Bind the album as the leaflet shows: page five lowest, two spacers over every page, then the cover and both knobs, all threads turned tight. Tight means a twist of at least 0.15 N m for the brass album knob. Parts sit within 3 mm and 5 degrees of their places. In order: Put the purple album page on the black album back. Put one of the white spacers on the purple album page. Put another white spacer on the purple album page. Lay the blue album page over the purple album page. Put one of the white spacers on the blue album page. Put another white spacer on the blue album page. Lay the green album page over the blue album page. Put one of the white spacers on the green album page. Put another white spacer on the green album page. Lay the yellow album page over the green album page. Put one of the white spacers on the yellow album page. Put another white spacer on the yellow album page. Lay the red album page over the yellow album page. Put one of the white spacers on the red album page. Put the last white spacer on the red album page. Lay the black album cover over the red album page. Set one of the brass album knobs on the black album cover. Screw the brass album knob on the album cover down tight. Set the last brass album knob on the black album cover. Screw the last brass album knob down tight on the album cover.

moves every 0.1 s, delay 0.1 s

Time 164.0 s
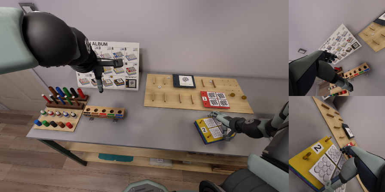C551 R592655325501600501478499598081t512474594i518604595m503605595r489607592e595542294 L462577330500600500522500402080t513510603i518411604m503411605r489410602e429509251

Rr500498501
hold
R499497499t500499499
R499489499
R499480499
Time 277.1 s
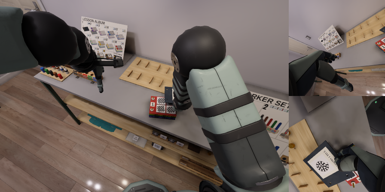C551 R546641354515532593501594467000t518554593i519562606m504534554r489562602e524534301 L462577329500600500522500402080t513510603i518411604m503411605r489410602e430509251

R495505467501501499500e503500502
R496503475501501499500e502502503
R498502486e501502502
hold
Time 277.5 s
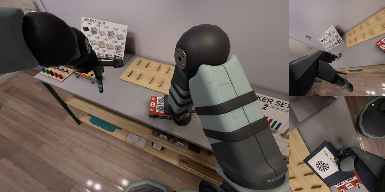C551 R544642343516531594502595468000t518554593i519562606m504534554r489562602e525534301 L462577329500600500522500402080t513510603i518411604m503411605r489410602e430509251

R500500498
R500499499
R499499500
R488498503501500500500e500501501
R475498506502500500500e495502500
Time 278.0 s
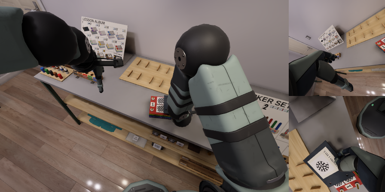C551 R544642343517531594502595468000t518554593i519562606m504534554r489562602e525534301 L462577329500600500522500402080t513510603i518411604m503411605r489410602e430509251

R468499507e494504500
R467500506e495505501
R474500504e497505502
R482500502e501505504
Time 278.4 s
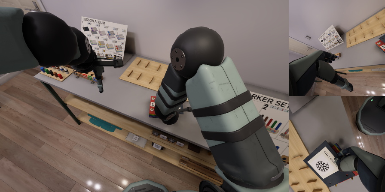C551 R529642346517530594502595470000t518554593i519562606m504534554r489562602e523536301 L462577329500600500522500402080t513510603i518411604m503411605r489410602e430509251

R489500500e502504504
R495500499
R498500500
R499500500498500500500
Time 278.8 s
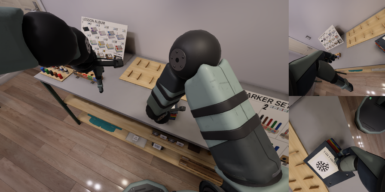C551 R526643347517530594502595470000t518554593i519562606m504534554r489562602e523537302 L462577329500600500522500402080t513510603i518411604m503411605r489410602e430509251

R500501499497500500500
R501501500497500501500
R501502500497500501500
R501501500497499500500
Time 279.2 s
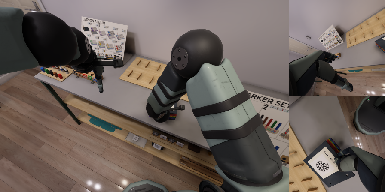C551 R526643347517534593501594465000t518554593i519562606m504534554r489562602e525537303 L462577329500600500522500402080t513510603i518411604m503411605r489410602e430509251

hold
hold
hold
hold
hold
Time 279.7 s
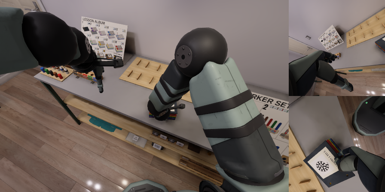C551 R526644347516536592502593463000t518554593i519562606m504534554r489562602e526536303 L462577329500600500522500402080t513510603i518411604m503411605r489410602e430509251

R501500499
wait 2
Rt499498501i500499500r501501501
Rt496478509i500499500r502502501
Rt496470510i500499500r503503501
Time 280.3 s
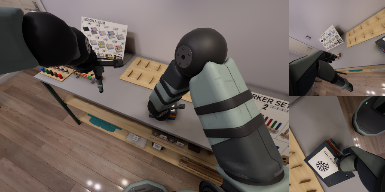C551 R526644347516536592502593463000t517548596i519562607m504534554r490562602e526536303 L462577329500600500522500402080t513510603i518411604m503411605r489410602e430509251

Rt496469508
Rt498486503r501503500
Rt500501500r499503500
Rt501508499r497503500
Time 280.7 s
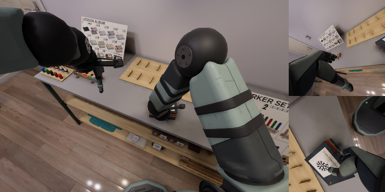C551 R526644347516536592502593463012t513523604i519562607m504534554r491563602e526536303 L462577329500600500522500402080t513510603i518411604m503411605r489410602e430509251

Rr495502500
Rt501504499r495502499
Rt500502499r496501499
Rr499501500
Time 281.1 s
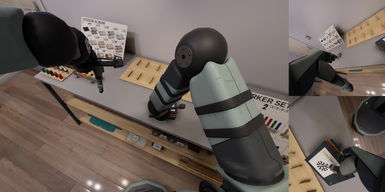C551 R526644347516536592502593463005t514530603i519562607m504534554r486563601e526536303 L462577329500600500522500402080t513510603i518411604m503411605r489410602e430509251

Rr503501501
Rr506501502
Rr506501502
R501500498500501500500r506500502
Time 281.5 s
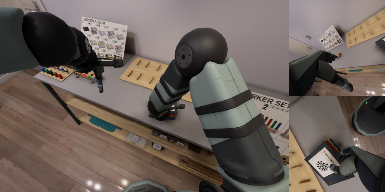C551 R526644347516536592501593463005t514531602i519562607m504534554r492563603e526536303 L462577329500600500522500402080t513510603i518411604m503411605r489410602e430509251

R500501495r503500501
R500501493r499501499
R500501493r494503498
R499502494r494506498
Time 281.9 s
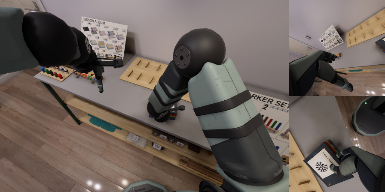C551 R526645345517536592501593463005t514531602i519562607m504534554r492563603e525537303 L462577329500600500522500402080t513510603i518411604m503411605r489410602e430509251

R500503495r496501499
R500503495r499498500
R500502493i500501500r501496501
R499501492i500502500r502496501
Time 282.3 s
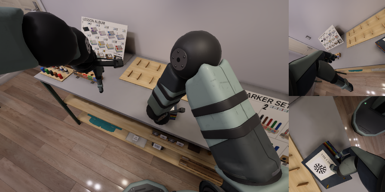C551 R525646343517536592501593463004t514531602i518561606m504534554r488563602e523538303 L462577329500600500522500402080t513510603i518411604m503411605r489410602e430509251

R499499492r501499500
R499498492r501501500
R500496493r500502500
R500494494t499497501
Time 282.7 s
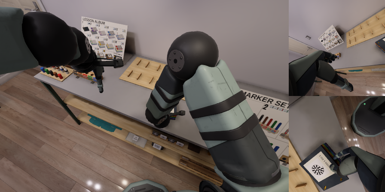C551 R525645340516536592501593463004t514531602i518562606m504534554r490562602e522537302 L462577329500600500522500402080t513510603i518411604m503411605r489410602e430509251

R500491496t499496502
R500492498t499495502
hold
R500499499
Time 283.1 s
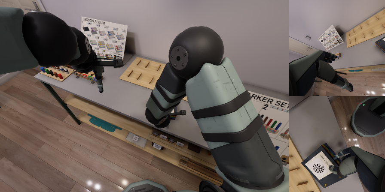C551 R525643339517536592501593463010t513525604i518562606m504534554r490562602e522535300 L462577329500600500522500402080t513510603i518411604m503411605r489410602e430509251

Rt499499500
hold
R498497501
R494493505t500499500
R493492509
R497496513
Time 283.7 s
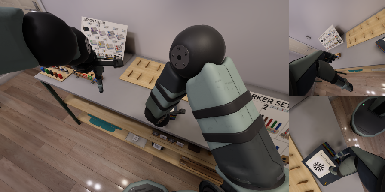C551 R523641341516536592501593463010t512525604i518562606m504534554r490562602e523533299 L462577329500600500522500402080t513510603i518411604m503411605r489410602e430509251

R501500513
R502503509
R502503505
R501503501
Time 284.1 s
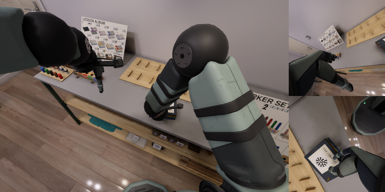C551 R523642346517536592501593463011t512524604i518562606m504534554r490562602e524534301 L462577329500600500522500402080t513510603i518411604m503411605r489410602e430509251

R500502499
R500501499
R501500500
hold
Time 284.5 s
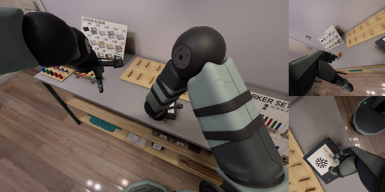C551 R523642346517536592501593463011t512524604i518562606m504534554r490562602e524535301 L462577329500600500522500402080t513510603i518411604m503411605r489410602e430509251

hold
R501499499
R501498500r500501499
R501495500
R499493494e503495498
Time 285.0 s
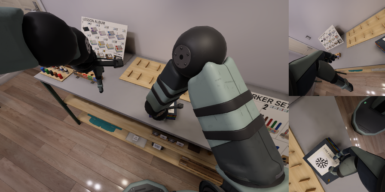C551 R523642346517536592501593463011t513524604i518562606m504534554r489563602e525534301 L462577329500600500522500402080t513510603i518411604m503411605r489410602e430509251

R497493482r500500501
R497495479
R498497488
hold
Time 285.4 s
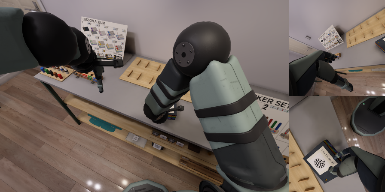C551 R522640340516536592501593463011t512524604i518562606m504534554r489563602e523532299 L462577329500600500522500402080t513510603i518411604m503411605r489410602e430509251

hold
hold
hold
R500502500
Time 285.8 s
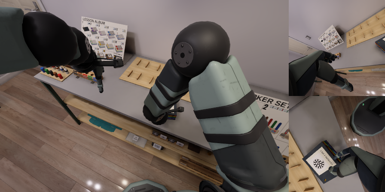C551 R522640340517536592501593463011t512524604i518562606m504534554r489563602e523532298 L462577329500600500522500402080t513510603i518411604m503411605r489410602e430509251

R501504503
R502503508
R502501512
R502502511
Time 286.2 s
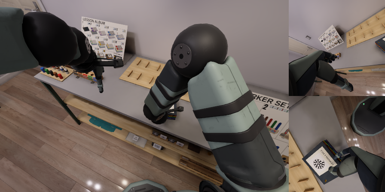C551 R523641343517536592501593463011t512524604i518562606m504534554r489563602e524534300 L462577329500600500522500402080t513510603i518411604m503411605r489410602e430509251

R502503507
R501503502
R500502500
hold
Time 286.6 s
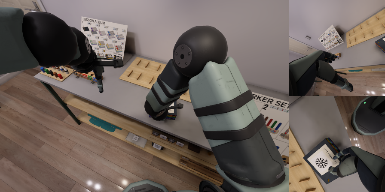C551 R523642346517536592501593463011t512524604i518562606m504534554r490563602e524535302 L462577329500600500522500402080t513510603i518411604m503411605r489410602e430509251

R500500499
Rr500500499
R499500499r500501499
hold
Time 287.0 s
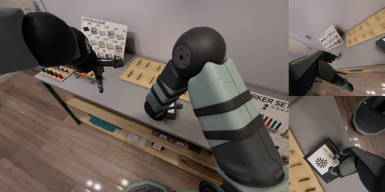C551 R523643346517536592501593463011t512524604i518562606m504534554r490562601e524535302 L462577329500600500522500402080t513510603i518411604m503411605r489410602e430509251

R499499499r500502500
R500496499r500502501
R500493498
R500493488r500499500
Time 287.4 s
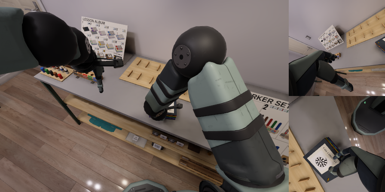C551 R522641345517536592501593463011t512524604i518562606m504534554r490564602e524534301 L462577329500600500522500402080t513510603i518411604m503411605r489410602e430509251

R500495479
R500497484
hold
hold
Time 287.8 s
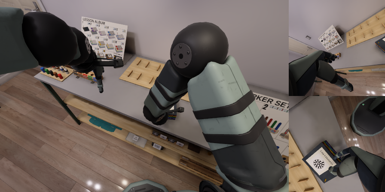C551 R522640340516536592501593463011t512524604i518562606m504534554r490563602e523532299 L462577329500600501522500402080t513510603i518411604m503411605r489410602e430509251

hold
hold
hold
R500492498
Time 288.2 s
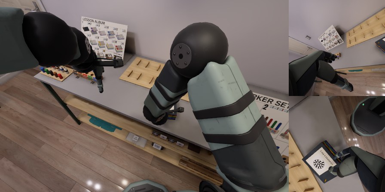C551 R522640340517536592501593463011t512524604i518562606m504534554r490563602e523533298 L462577329500600500522500402080t513510603i518411604m503411605r489410602e430509251

R500484499
R500481499
R500482499
R500488499
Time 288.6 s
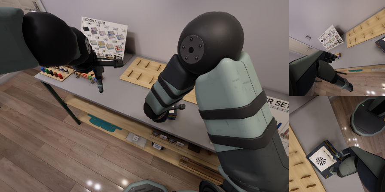C551 R522633340517536592501593463011t512524604i518562606m504534554r490563602e525526295 L462577329500600500522500402080t513510603i518411604m503411605r489410602e430509251

hold
hold
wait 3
Rt500496501i500504501m500499504r500499500
Rt500486502i501513501m500501521r500489496
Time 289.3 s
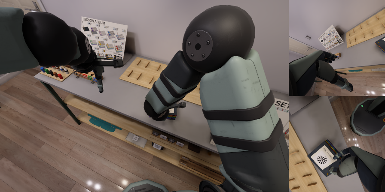C551 R522632340517536592501593463012t512523605i518563607m504533555r490563602e526526294 L462577329500600500522500402080t513510603i518411604m503411605r489410602e430509251

Rt500474501i501521499m500522544r501474479
Rt500471498i501521497m501550544r502473462
Rt500479497i501514497m501548527r501485465
Rm501535507r501496479
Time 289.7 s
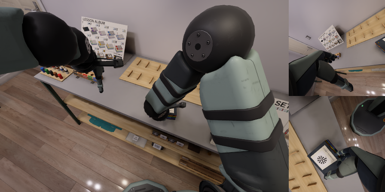C551 R522632340517536592501593463066t512496605i520585605m505565603r491534572e526526294 L462577329500600500522500402080t513510603i518411604m503411605r489410602e430509251

Ri500503499m500516500r500501491
Rr500501495
hold
hold
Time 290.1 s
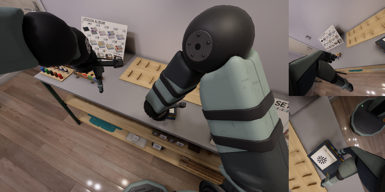C551 R522632340517536592501593463081t512490603i520589604m505589605r491534556e526526294 L462577329500600500522500402080t513510603i518411604m503411605r489410602e430509251

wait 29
R500486499t500507501i500493501m500497500e509491495
R500473499t500511501i500489501m500493500
R501471499t500512501i500488501m500491500
R501475499t500511500i500489500m500490500
